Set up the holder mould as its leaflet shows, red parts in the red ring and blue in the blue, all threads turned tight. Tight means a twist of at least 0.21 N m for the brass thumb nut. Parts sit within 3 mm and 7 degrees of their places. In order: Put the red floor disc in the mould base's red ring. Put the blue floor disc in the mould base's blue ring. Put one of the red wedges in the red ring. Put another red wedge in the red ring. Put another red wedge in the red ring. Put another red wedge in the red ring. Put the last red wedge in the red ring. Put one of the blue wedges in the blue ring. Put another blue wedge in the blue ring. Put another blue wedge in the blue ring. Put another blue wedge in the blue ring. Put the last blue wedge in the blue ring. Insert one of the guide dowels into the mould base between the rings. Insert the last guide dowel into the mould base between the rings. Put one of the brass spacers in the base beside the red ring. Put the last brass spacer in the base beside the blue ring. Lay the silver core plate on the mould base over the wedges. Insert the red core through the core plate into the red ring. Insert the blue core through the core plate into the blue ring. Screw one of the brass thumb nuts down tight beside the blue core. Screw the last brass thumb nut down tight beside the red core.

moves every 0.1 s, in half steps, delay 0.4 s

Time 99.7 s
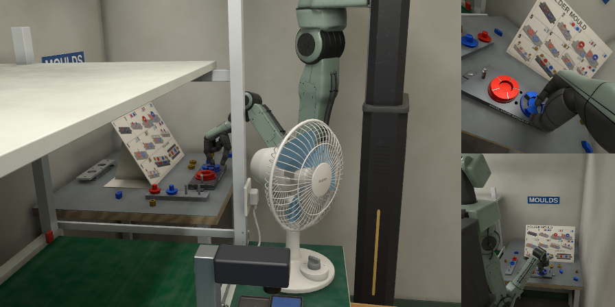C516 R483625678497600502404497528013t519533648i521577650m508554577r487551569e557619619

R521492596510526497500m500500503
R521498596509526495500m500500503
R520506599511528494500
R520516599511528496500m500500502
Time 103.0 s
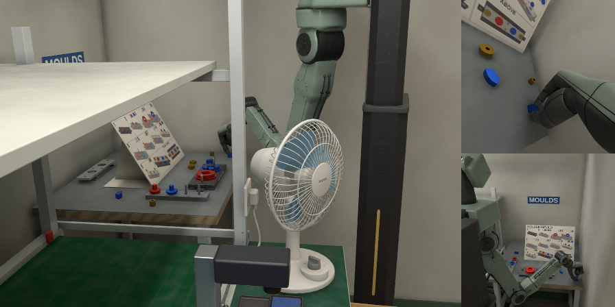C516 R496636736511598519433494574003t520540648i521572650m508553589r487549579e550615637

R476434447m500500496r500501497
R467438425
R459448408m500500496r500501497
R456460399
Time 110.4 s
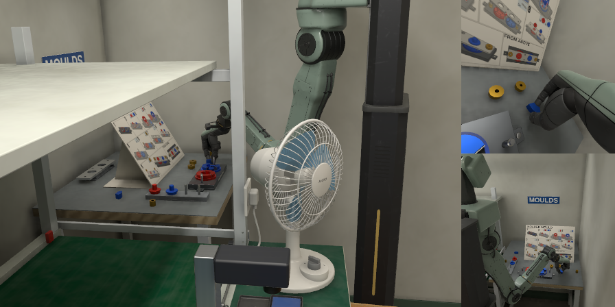C516 R475636714497600505446494584005t520538648i521573650m508553589r487549580e548616629

R499468496t501510498i501491497
R501448485500504500500t501509498m500500496r500500496
R502432468499506498500t501509498i501492498m500500496r500500497
R505428444499510498500m500500496r500500497
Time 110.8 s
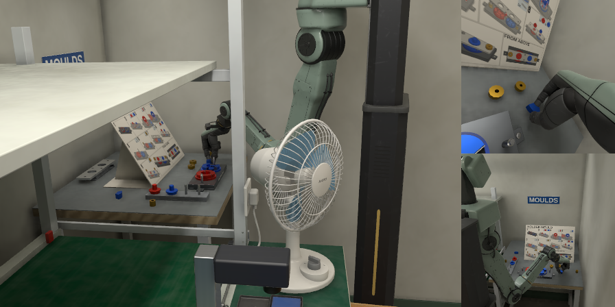C516 R475635714497600505446494584004t519539648i521571650m508553589r487549579e548616630

R506432420500516500500m500500496r500500497
R506448403498520501500m500500496r500501497
R508468394497520499500
R508494394497520499500m500500497r500501497
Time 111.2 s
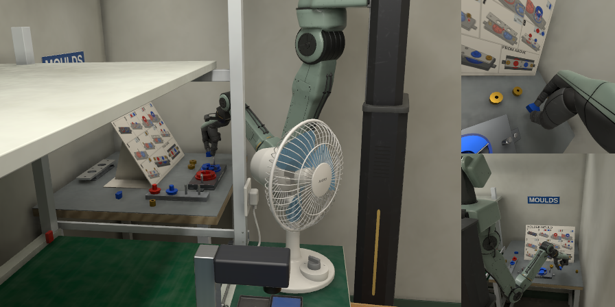C516 R475623709497600505449494586003t520540648i521571650m508553583r487549574e545615630

R508516403497520499500m500500497r500501497
R507536420497516499500
R505548437497512499500m500501498r500501498
R503548463
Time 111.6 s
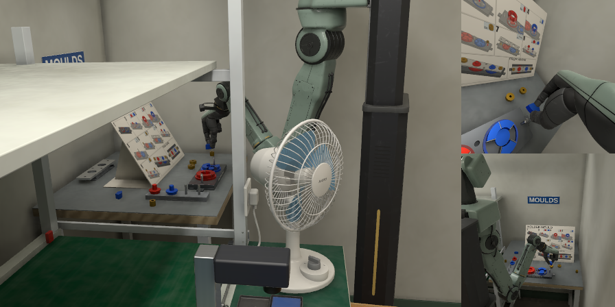C516 R477613688497600506462493592003t520540648i521570650m508553579r487550571e546617621

R501538483497502499500
R500520494
R499506498500500500500
hold
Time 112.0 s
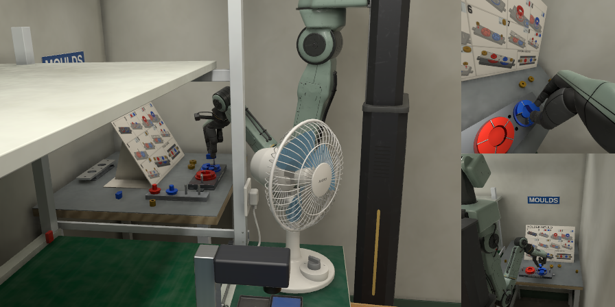C516 R478621672498600505473494596003t520540648i521570650m508554576r487551568e555619613

hold
hold
R501502502496504501500
R503504503492510502500
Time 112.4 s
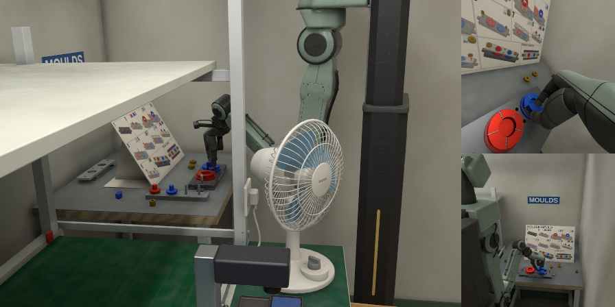C516 R478625671498600505474495596004t520540648i521570650m508554576r487551567e556619612

R501504504
R501506502498502501500
R500510500
R500514500
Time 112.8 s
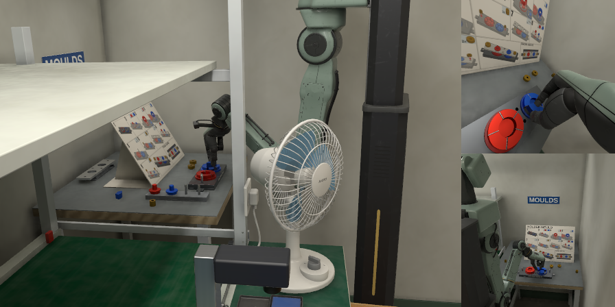C516 R479626671497600502477497597004t520540648i521570650m508554576r487551567e555619613

R500512500
R501508502
R501508502
R501510502
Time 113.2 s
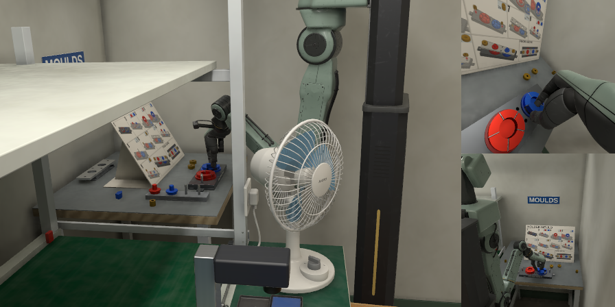C516 R479628671497600501478498598004t520540648i521570650m508554576r487551567e556619613

R500508500
hold
hold
hold
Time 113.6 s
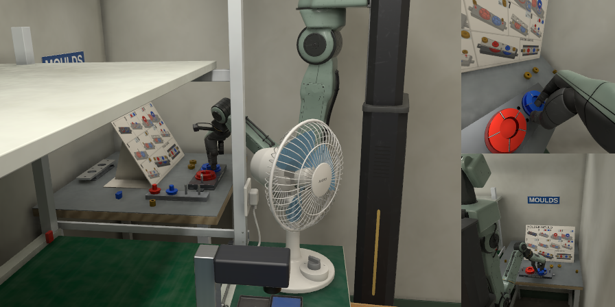C516 R479630672497600501478498598004t520540648i521570650m508554576r487551567e557619612

hold
Rt501505499i501496499
R500502500t501500500i500499500
Rt500499500i500501500
hold
Rt500499500i500502500
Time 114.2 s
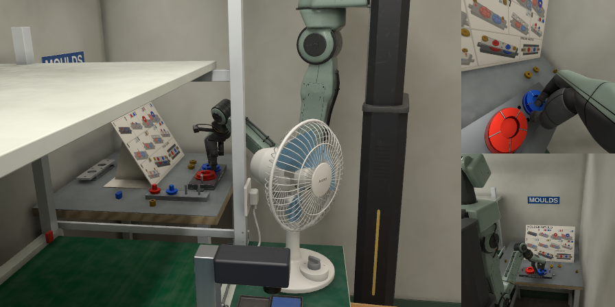C516 R479630671497600501478498598004t520539648i521571650m508554576r487551567e558619612

R500500500
R500490500t500497500i499505500
R498482501t500499500i499503500
R492480494501496497500t500496500i499505500m500500502r500499502
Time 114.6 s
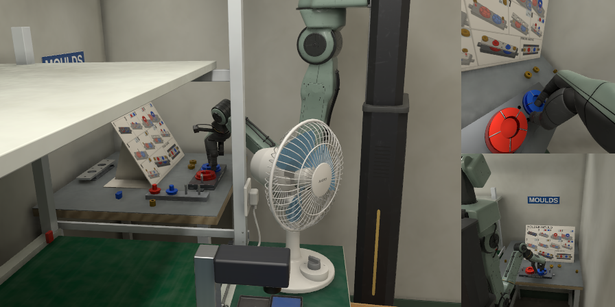C516 R479630671497600502478498598006t520537649i522571650m508554576r487551567e558619612

R481482487501492496500t500496500i499506500m500501505r500499506
R465480476502486493500m500499508r500498509
R449480466505480490500m500496507r500498508
R435480454506474487500m500499507r500499506
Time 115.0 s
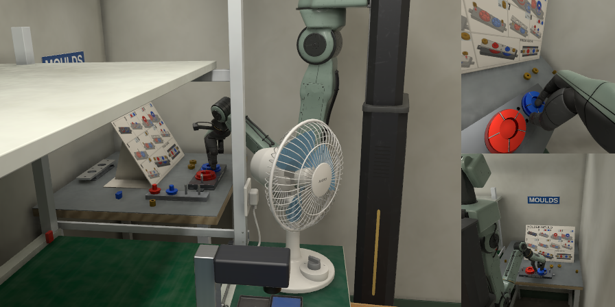C516 R478627671498600502477498597010t520535649i521575650m508554576r487551567e556619613

R426480446508472485500m500500506
R422480441510470484500r500500502
R423484439510468484500
R426488436511468484500r500500501
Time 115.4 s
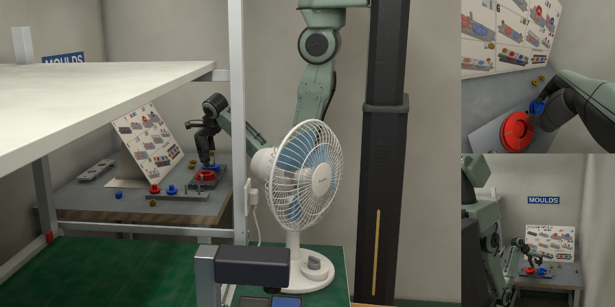C516 R468623664505600506463497593015t519532649i520581650m508551585r487548577e546618614

R429492437512468486500
R427498438512468486500
R425504438515468487500
R423510439515468489500
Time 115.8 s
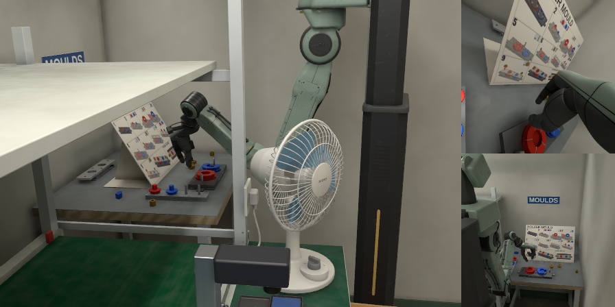C516 R451619651515597517442495581016t519532649i520581650m508552589r487548579e533614612

R422514441516468491500
R419520446516470491500
R417524451516470493500
R416528456515470495500
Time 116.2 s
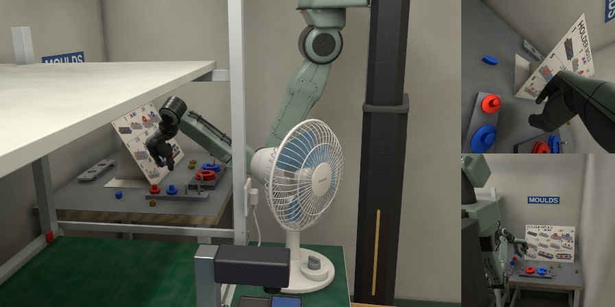C516 R435620638520593532423495564016t519532649i520581650m508552589r487548580e523610606

R417530460514472498500
R426528467512474498500
R437526474510478499500
R456522483507484502500
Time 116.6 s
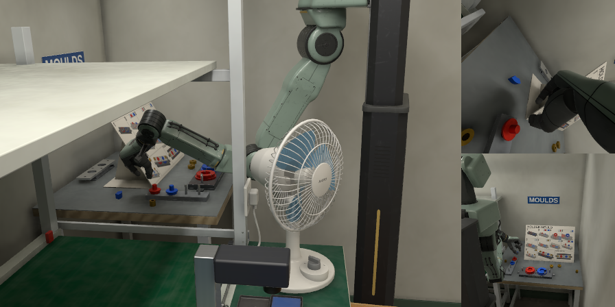C516 R416624627518586548410494544016t519532649i520581650m508552589r487548580e514606601

R474518492503490503500
R489512497
hold
R501500502
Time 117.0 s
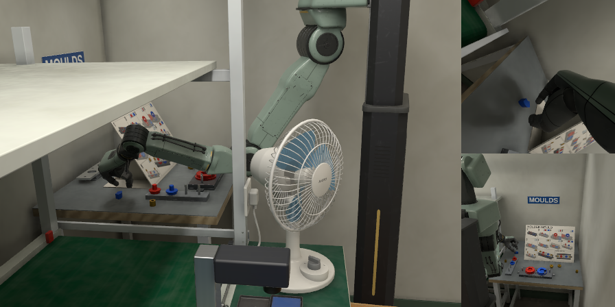C516 R402629621512581558404493529016t519532649i520581650m508552589r487548580e508601598

hold
hold
R499510503
R499520504t500502500i500499500
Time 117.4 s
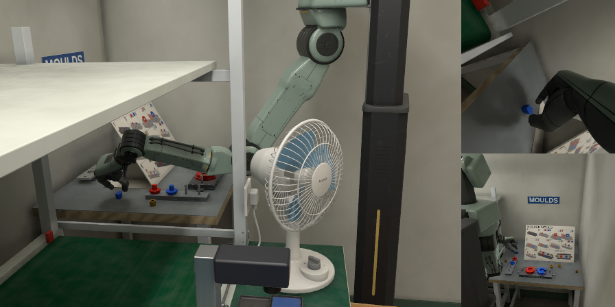C516 R400631620510581558404492527016t519532649i520581650m508552589r487548580e508601598

R501524504499500498500t500505500i500496500
R501520502
R500512500t500505500i501495500
Rt500504500i501495500
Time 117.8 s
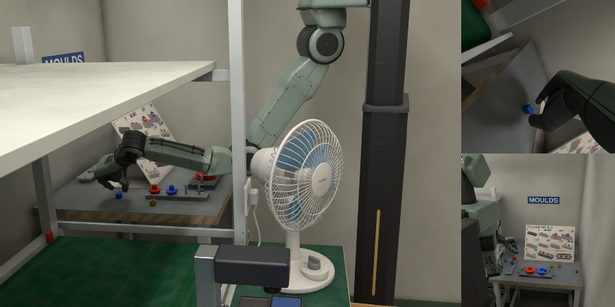C516 R400633621510581558404492527016t519532649i520581650m508552589r487548580e508602598

Rt500504500i501495500
Rt500504500i500495500
Rt500504500i500495500
Rt500502499i500498499
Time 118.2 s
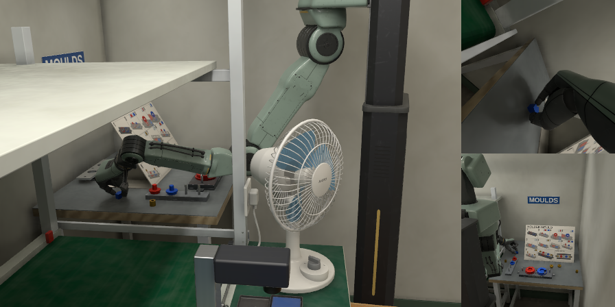C516 R400636621510581558404493527007t520538649i521576650m508552589r487548580e508602598

Rt500505498i501495498m500500498r500500498
Rt501509497i502491497m500500496r500500496
Rt501510497
R503494501i501491497m500500496r500500496
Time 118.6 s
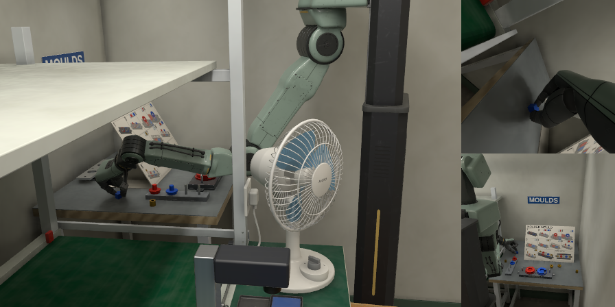C516 R400636621510581558404493527003t520540649i521572651m508552589r487548580e508602598

R507488502500496500500m500500496r500500497
R518484505500490500500m500500496r500500497
R530480509500484500500m500500496r500501497
R543474515500478500500
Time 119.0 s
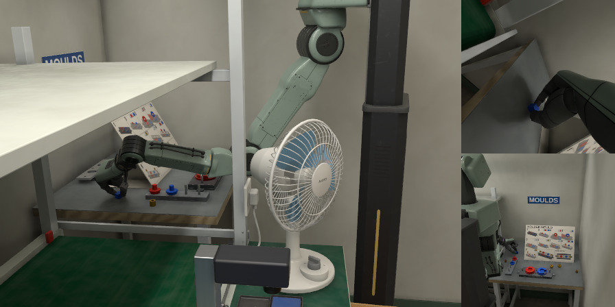C516 R401635621510581558404493527002t520541648i522572650m508553585r487548575e509602598

R555470520500472500500m500500496r500501497
R563468526500468500500
R569468532500466500500m500501497r500501497
R576472538499464498500
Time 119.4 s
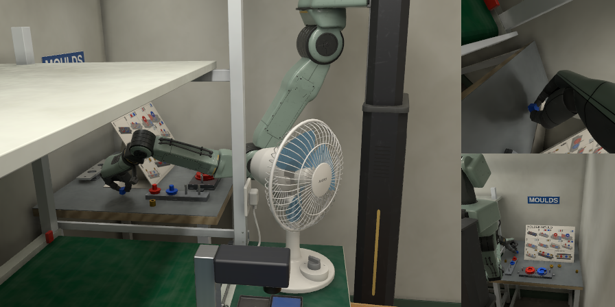C516 R407631623503581559401493515002t520541648i521572650m508553580r487549571e517607601

R581474547499464498500
R582478557499466498500m500500499r500501499
R584484565501468497500
R581490568502472499500
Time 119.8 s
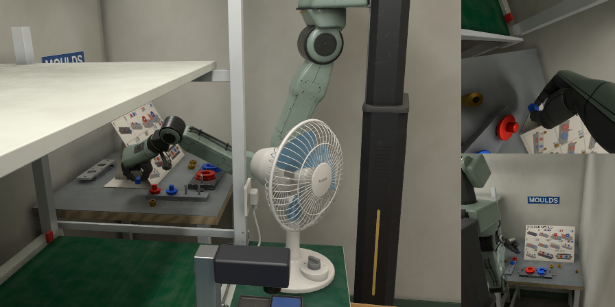C516 R419625628489581558401492492002t520541648i521572650m508553577r487550569e530614606

R574496566500476500500
R570498566499478498500
R565500565499480498500
R562504562499480498500
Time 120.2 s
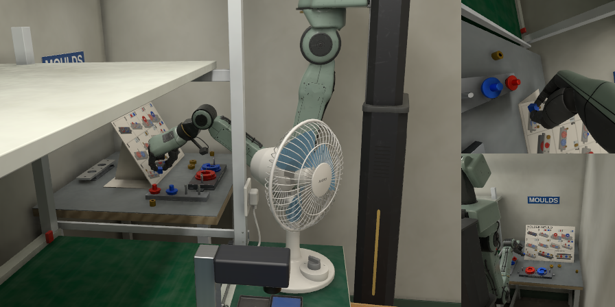C516 R439620643473580553407493464003t520541648i521572650m509554576r487551567e552619611

R562506562499480498500
R562506562501480497500
R560506562501480497500
R562508562499478498500
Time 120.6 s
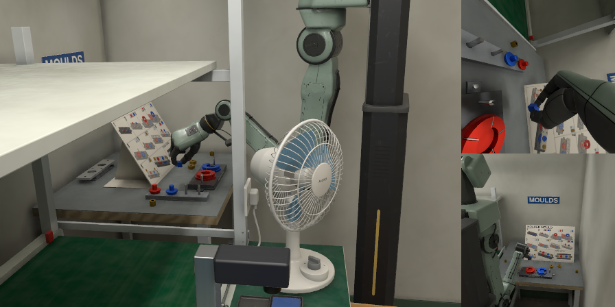C516 R453620656464581547415492448003t520541648i521572650m509554576r487551567e560620612

R565510563499476498500
R562510562499476498500
R558514557499476496500
R546516544499480496500
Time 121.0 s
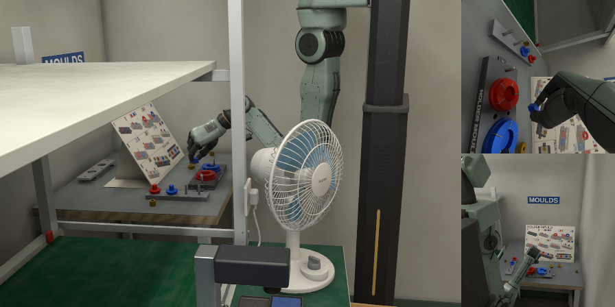C516 R467621669456580541425492435003t520541648i521572650m509554576r487551567e560620614

R528520529499488496500
R516516516499494498500
R506508506
R501502502501500497500
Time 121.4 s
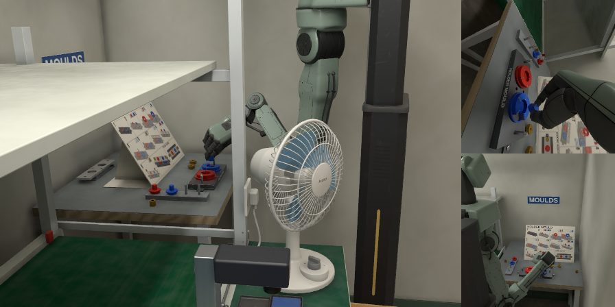C516 R479623680449580532438492422003t520541648i521572650m509554576r487551567e558619622

hold
R500500500
hold
hold
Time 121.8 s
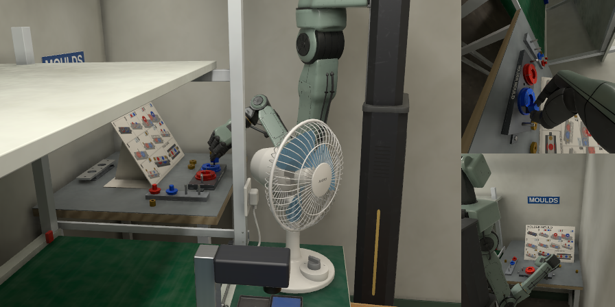C516 R481625682449580531440493420003t520541648i521572650m509554576r487551567e558618623

R501502502499498503500
R501504502
R501506502499498503500
R500508500
R502512499
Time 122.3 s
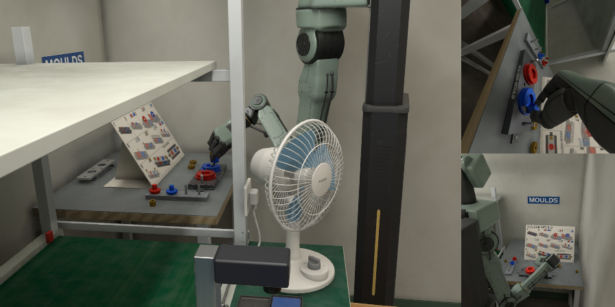C516 R481625682449580531441492420003t520541648i521572650m509554576r487551567e558618624

R502514499
R499510498
R497508497
R499510498
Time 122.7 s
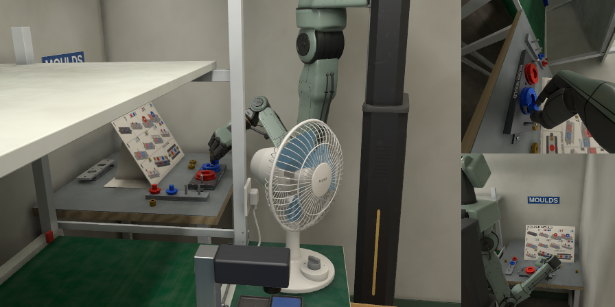C516 R481627683448580530441491419003t520541648i521572650m509554576r487551567e559619623

R500510500
R500506500
hold
hold
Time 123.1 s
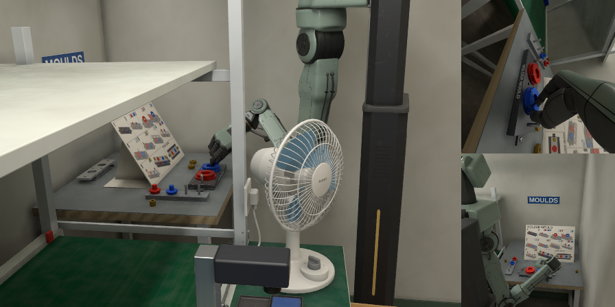C516 R481630682448580530441491419003t520541648i521572650m509554576r487551567e559619622

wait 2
R500500500t500505499i501495499
R500502500t500499500i500499500
Ri500501500
Rt500499500
Ri500501500
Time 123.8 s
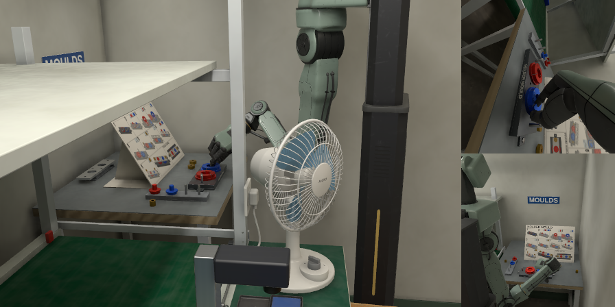C516 R481630682448580530441491419003t520541648i521572650m509554576r487551567e559619622

R500498500t500499500i500501500
R500488500t500497500i499504500
R499474496t500499500i499501500
R496466482497500497500t500499500i500501500m500499503r500499503
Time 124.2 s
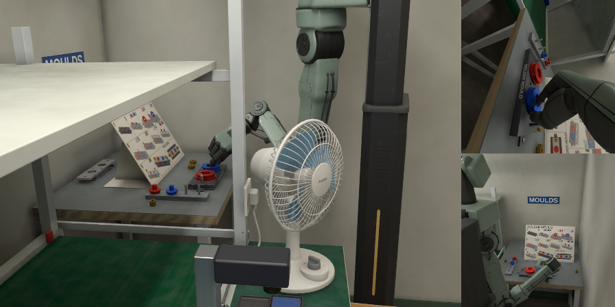C516 R481631682448580530441491419005t520539649i521573650m509554576r487551567e559619621

R493464465496502495500m500500505r500498507
R488464437492502490500t500499500i500501500m500497507r500498509
R483468409489502487500m499499508r500498508
R479474391487504485500m499500505r500499505
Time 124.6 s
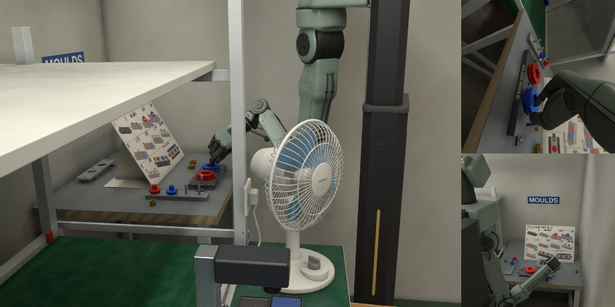C516 R481627681448580529441491420008t519537649i521575650m509554576r487551567e559619623

R477482385486504483500m500501505r500500503
R476488382486504483500m500500503
R476494382484504484500m500500503r500500501
R479502383483502487500m500501502
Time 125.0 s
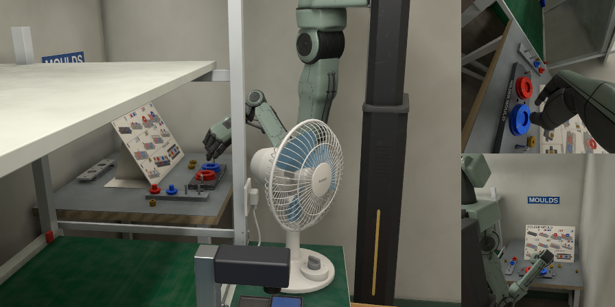C516 R478620665456586526439492421008t519536649i521576650m508551584r487548577e559619618

R479508389485502486500
R480516399486502488500
R482522413486502490500
R488524437489502493500
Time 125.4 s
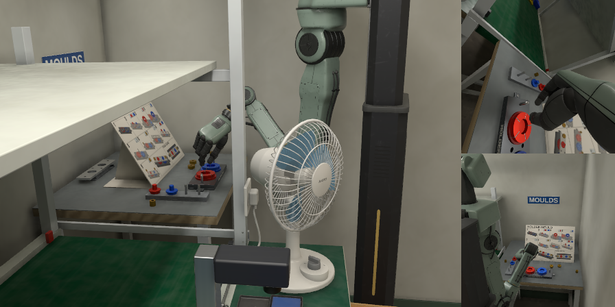C516 R474618639468593518435492425009t519536648i521577650m508552588r487548579e560620613

R492524463494502496500
R497516484
hold
R500502500498498501500
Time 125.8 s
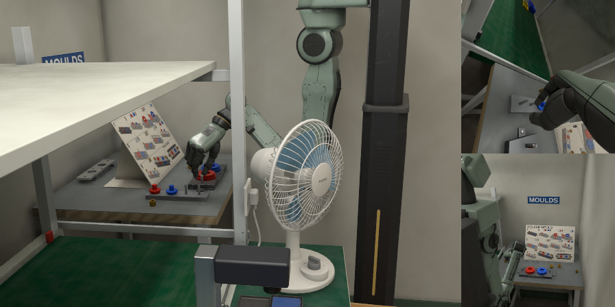C516 R470622618478597510432492427009t519536648i521576650m508553589r487548580e562620610

hold
hold
R501510502
R501520502t500501500i500499500
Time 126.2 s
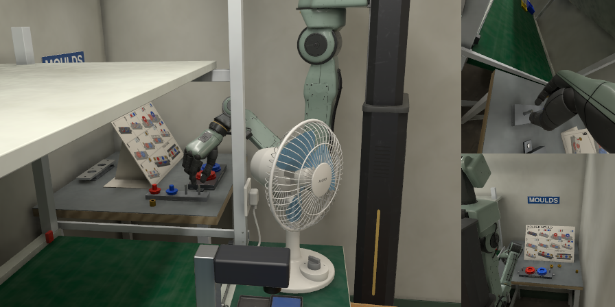C516 R470624614479597509432492427009t519536648i521576650m508553589r487548580e563620609

R501524502t500504500i500496500
R500522500
R500512500t500504500i500495500
R500504500t500504500i501495500
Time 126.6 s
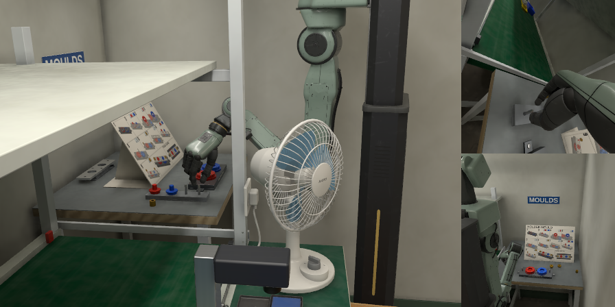C516 R470626614479597508432492427009t519536648i521576650m508553589r487548580e565620609

Rt500504500i501495500
Rt500504500i501495500
Rt500504500i500495500
Rt500500499i500499500
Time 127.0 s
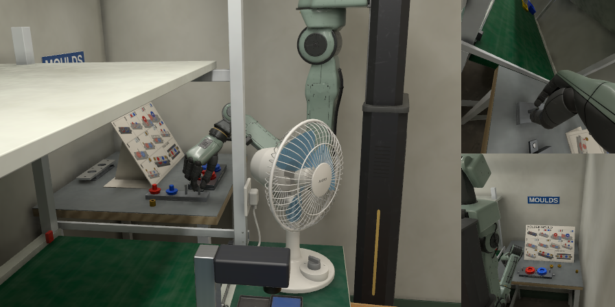C516 R470630615479597508432492427002t520541648i521572650m508553589r487548580e566620608

Rt500504498i500496498m500500499r500500499
Rt501507498i501493497m500500496r500500496
R500498500
R500488500m500500496r500500496
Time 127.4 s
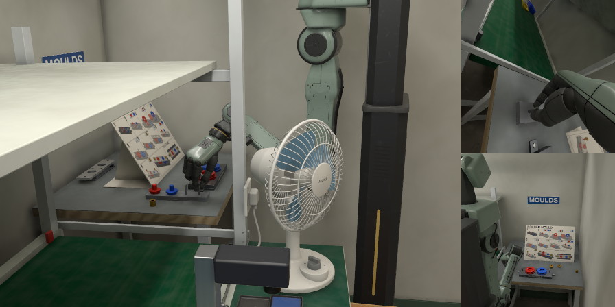C516 R470630615479597508432492427000t519544649i522568651m508553589r487548580e566620608

R500478500m500500496r500500497
R499478503498502501500m500500496r500500497
R496482508498504501500m500500496r500500497
R492480521500508500500m500500496r500501497
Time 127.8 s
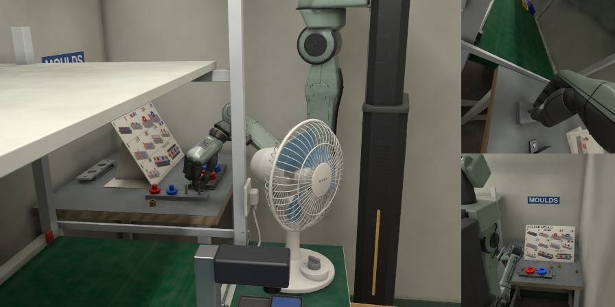C516 R470629615479597508432492427000t520544648i522567650m508553586r487548576e566620608

R486474536502514499500
R482466554500520500500m500500497r500501497
R481462571499526498500m500501497r500501497
R489464588499528498500
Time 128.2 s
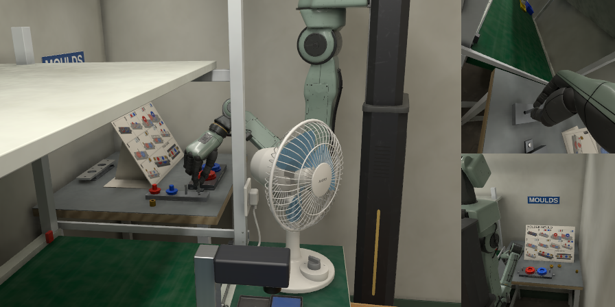C516 R469625615479597508431491428000t520544648i522567650m508553581r487548573e564620609

R499468595502528499500
R512474595502530499500m500500499r500502499
R525482591502534499500
R535490581502540499500
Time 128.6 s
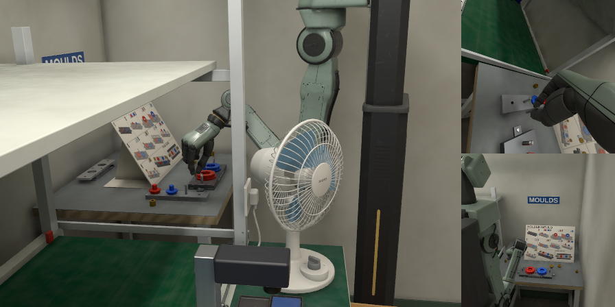C516 R465617630481598511420491441000t520544649i522567650m508554577r487550569e554619615

R538496572502542499500
R537508562502540499500
R535522550502536499500
R528538533502526499500
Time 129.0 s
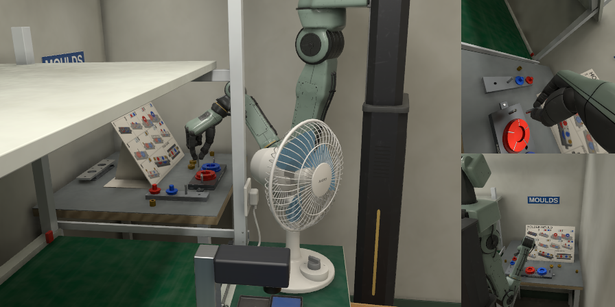C516 R469612651485598515408491463000t520544649i522567650m508554576r487552567e552618620

R518546522502518499500
R509544510502510499500
R505536503502504499500
R502520499
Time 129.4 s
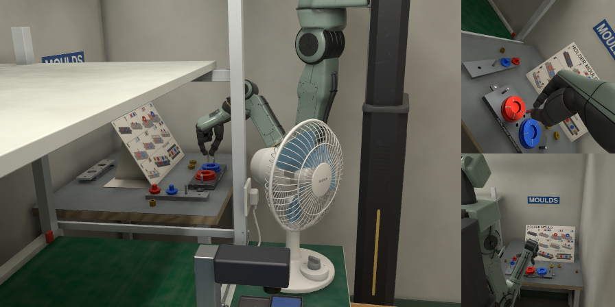C516 R477615663489598519401491490000t520544648i522567650m508554576r487552567e559619615

R500506500
hold
hold
hold
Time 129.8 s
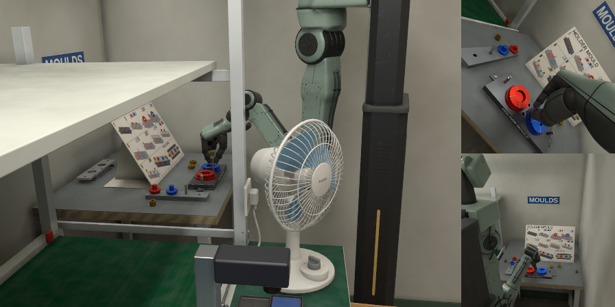C516 R479623665491598520400492497000t520544649i522567650m508554576r487552567e563620611

R500502500502500499500
R499504498504500499500
R499506498
R499508498
R500508500
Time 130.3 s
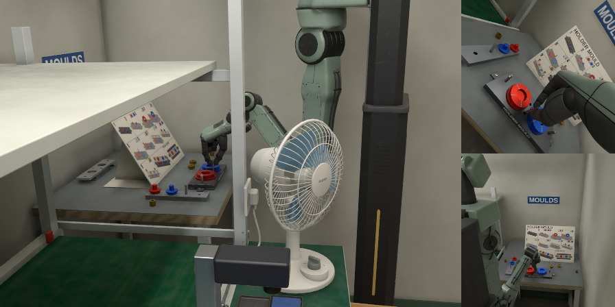C516 R479624666491597521400492496000t520544649i522567650m508554576r487552567e563620610

R500508500
R500506500
R500504500
R500502500
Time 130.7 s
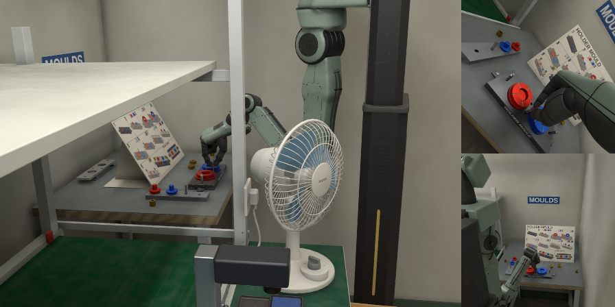C516 R479626665492597522400492496000t520544649i522567650m508554576r487552567e565620609

hold
hold
hold
hold
